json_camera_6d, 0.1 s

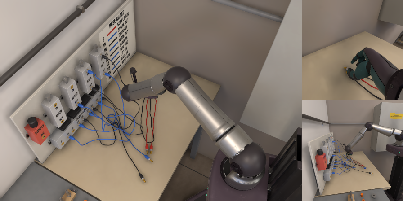R -3 -67 1583, -9 -3 100, 99 -12 8, 13, tips 15 27 124, 15 66 126, 6 43 74, -10 40 66, -22 39 59. Base. Camera 1280, 0 -59 -80
{"arm": {"position": [-0.003, -0.067, 1.583], "rotation": [-0.113, -0.993, -0.035, 0.990, -0.116, 0.082], "gripper": 0.013, "thumb": [0.015, 0.027, 0.124], "index": [0.015, 0.066, 0.126], "middle": [0.006, 0.043, 0.074], "ring": [-0.010, 0.040, 0.066], "little": [-0.022, 0.039, 0.059]}, "base": [0.000, 0.000, 0.000]}

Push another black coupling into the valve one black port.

{"arm": {"position": [0.003, -0.046, 1.591], "rotation": [-0.093, -0.995, -0.032, 0.993, -0.095, 0.066], "gripper": 0.012, "thumb": [0.016, 0.028, 0.124], "index": [0.015, 0.066, 0.126], "middle": [0.006, 0.043, 0.074], "ring": [-0.010, 0.040, 0.066], "little": [-0.021, 0.039, 0.060]}, "base": [0.000, 0.000, 0.000]}
